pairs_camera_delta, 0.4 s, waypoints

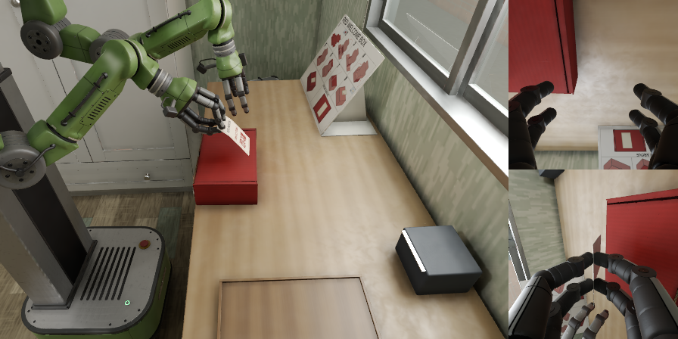R -86 -115 834, 77 48 42, -64 59 49, 0, tips 18 -5 146, 18 6 146, -18 6 146, -18 -6 146. L -42 -207 1011, 24 74 63, -1 -64 76, 94, tips 18 55 147, 18 -55 147, -18 -55 146, -18 55 146. Base. Camera 646, 0 -76 -65

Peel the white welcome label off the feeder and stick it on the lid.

R: position x=+0 y=+3 z=-3 rotation rx=+0.2 ry=+0.0 rz=+0.0 thumb thumb_x=+0 thumb_y=+10 thumb_z=-5 index index_x=+0 index_y=-10 index_z=-4 middle middle_x=+0 middle_y=-9 middle_z=-3 ring ring_x=+0 ring_y=+13 ring_z=-6 | L: position x=+0 y=+2 z=-3 rotation rx=+0.2 ry=+0.0 rz=+0.0 grip=+1 index index_x=+0 index_y=+0 index_z=+0 middle middle_x=+0 middle_y=+0 middle_z=+0 ring ring_x=+0 ring_y=+0 ring_z=+0 | base forward=+0 left=-1 turn_left=+0.0
